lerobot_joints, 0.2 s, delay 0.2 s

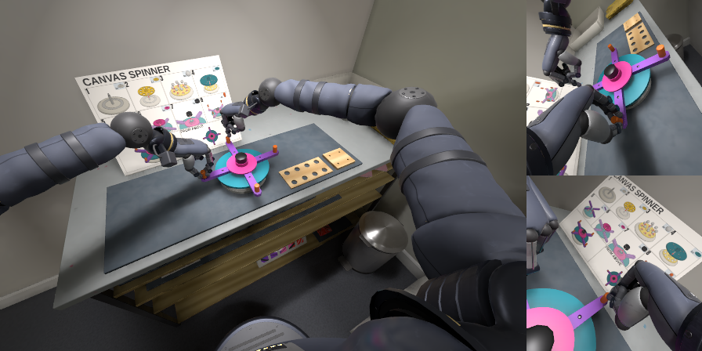R joints 94 32 -102 70 110 -33 -11, 701 -95 956, 10 21 -97, 73 64 22, 0, tips 21 44 81, 18 44 123, 6 44 75, -10 40 66, -22 39 59. L joints 87 31 -91 91 92 -50 -6, 565 16 933, 1 -1 -100, -42 91 -2, 6, tips 15 -36 124, 23 -55 125, 6 -58 124, -10 -43 56, -22 -42 50. Torso joints 650. Base. Camera 123 -25 1360, 64 -22 -74, -32 -95 0
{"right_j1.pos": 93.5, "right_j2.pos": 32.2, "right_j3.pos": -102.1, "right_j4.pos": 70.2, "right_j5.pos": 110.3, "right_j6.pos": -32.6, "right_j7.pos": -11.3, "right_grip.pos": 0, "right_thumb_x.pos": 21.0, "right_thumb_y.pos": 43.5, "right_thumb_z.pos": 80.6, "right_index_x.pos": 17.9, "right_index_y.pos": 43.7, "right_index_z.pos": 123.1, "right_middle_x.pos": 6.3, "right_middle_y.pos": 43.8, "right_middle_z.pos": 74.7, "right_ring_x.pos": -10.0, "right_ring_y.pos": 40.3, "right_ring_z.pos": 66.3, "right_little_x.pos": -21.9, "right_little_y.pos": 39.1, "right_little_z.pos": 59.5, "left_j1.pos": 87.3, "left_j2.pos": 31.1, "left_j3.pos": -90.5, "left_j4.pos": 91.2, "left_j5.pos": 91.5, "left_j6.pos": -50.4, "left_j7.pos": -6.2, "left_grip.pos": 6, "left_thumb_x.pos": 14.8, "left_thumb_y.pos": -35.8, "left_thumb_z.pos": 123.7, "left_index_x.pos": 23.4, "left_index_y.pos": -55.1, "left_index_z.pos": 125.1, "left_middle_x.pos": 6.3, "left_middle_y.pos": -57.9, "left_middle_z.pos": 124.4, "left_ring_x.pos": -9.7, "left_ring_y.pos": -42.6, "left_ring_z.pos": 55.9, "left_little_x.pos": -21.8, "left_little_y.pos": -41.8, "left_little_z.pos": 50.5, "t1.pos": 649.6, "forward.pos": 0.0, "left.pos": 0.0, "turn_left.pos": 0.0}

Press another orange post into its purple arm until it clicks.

{"right_j1.pos": 93.4, "right_j2.pos": 32.0, "right_j3.pos": -101.9, "right_j4.pos": 69.6, "right_j5.pos": 110.5, "right_j6.pos": -32.9, "right_j7.pos": -11.6, "right_grip.pos": 0, "right_thumb_x.pos": 21.0, "right_thumb_y.pos": 44.0, "right_thumb_z.pos": 80.7, "right_index_x.pos": 17.4, "right_index_y.pos": 46.4, "right_index_z.pos": 124.4, "right_middle_x.pos": 6.3, "right_middle_y.pos": 43.8, "right_middle_z.pos": 74.6, "right_ring_x.pos": -10.2, "right_ring_y.pos": 40.2, "right_ring_z.pos": 66.5, "right_little_x.pos": -21.8, "right_little_y.pos": 39.1, "right_little_z.pos": 59.4, "left_j1.pos": 86.6, "left_j2.pos": 30.7, "left_j3.pos": -91.0, "left_j4.pos": 90.5, "left_j5.pos": 91.3, "left_j6.pos": -50.2, "left_j7.pos": -6.7, "left_grip.pos": 0, "left_thumb_x.pos": 17.0, "left_thumb_y.pos": -51.0, "left_thumb_z.pos": 118.6, "left_index_x.pos": 22.2, "left_index_y.pos": -48.9, "left_index_z.pos": 122.9, "left_middle_x.pos": 5.5, "left_middle_y.pos": -51.6, "left_middle_z.pos": 122.2, "left_ring_x.pos": -9.8, "left_ring_y.pos": -42.8, "left_ring_z.pos": 55.8, "left_little_x.pos": -21.4, "left_little_y.pos": -41.8, "left_little_z.pos": 50.4, "t1.pos": 649.2, "forward.pos": 0.1, "left.pos": 0.0, "turn_left.pos": 0.0}
